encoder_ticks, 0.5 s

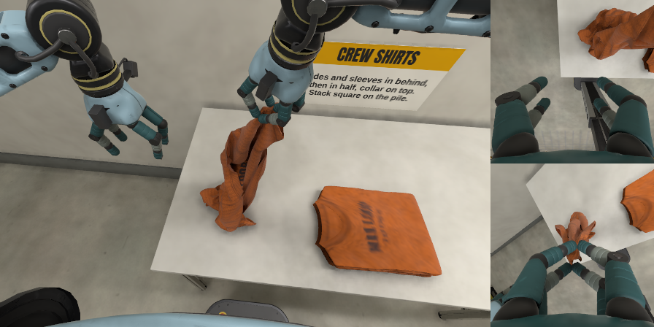R joints 123 26 -98 108 -75 75 21, 439 3 1314, 29 17 -94, -45 -84 -30, 0, tips 19 -1 129, 19 14 130, -19 7 128, -19 -7 127. L joints 87 66 -70 123 -82 105 -32, 390 244 1246, 0 0 -100, 0 -100 0, 70, tips 19 43 131, 19 -43 131, -19 -43 131, -19 43 131. Torso joints 893. Base. Head 6 54. Camera 126 9 1583, 58 6 -82, 10 -100 0
3448,2344,932,3274,1191,2899,2291,0,19,-1,129,19,14,130,-19,7,128,-19,-7,127,3033,2795,1257,3443,1118,3247,1682,70,19,43,131,19,-43,131,-19,-43,131,-19,43,131,893,0,0,2048,2112,2667

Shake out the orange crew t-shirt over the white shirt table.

3446,2344,923,3280,1185,2889,2295,0,19,24,110,19,-28,99,-19,-26,102,-19,26,102,3026,2800,1251,3448,1110,3237,1679,70,19,43,131,19,-43,132,-19,-43,132,-19,44,131,940,0,0,2048,2112,2667
